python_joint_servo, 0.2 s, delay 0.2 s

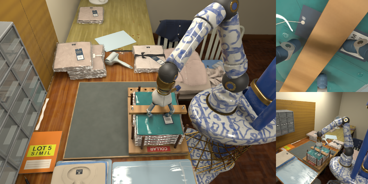R joints 50 27 70 123 145 -53 135, 415 48 147, 0 -3 -100, 6 100 -3, 71, tips 0 -44 147, 37 22 146, -37 22 147. Torso joints 500. Base. Camera 609 549 856, -12 -66 -74, -99 11 5
arm.servo_j([0.872, 0.475, 1.227, 2.152, 2.528, -0.924, 2.354])
arm.gripper.move(0.071)
arm.move_thumb(0.000, -0.044, 0.147)
arm.move_index(0.037, 0.022, 0.146)
arm.move_middle(-0.037, 0.022, 0.147)
torso.move(0.500)
base.move(0.000, 0.000, 0.000)

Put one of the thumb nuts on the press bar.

arm.servo_j([1.075, 0.455, 1.438, 2.128, 2.572, -1.039, 2.178])
arm.gripper.move(0.072)
arm.move_index(0.038, 0.022, 0.146)
arm.move_middle(-0.038, 0.022, 0.146)
